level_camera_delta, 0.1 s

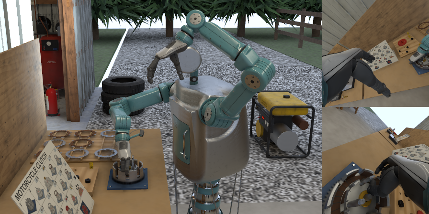R -144 720 1476, 3 100 -7, 4 -7 -100, 12, tips 18 27 107, 18 65 108, 6 44 70. L 18 280 1336, 0 100 0, 95 0 33, 96, tips 15 12 123, 21 -106 124, 4 -106 125. Base. Camera 776, 0 28 96, 100 0 0

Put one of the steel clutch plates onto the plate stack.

R500494500t500500501i500499500m500500500 L500500500 B500500500
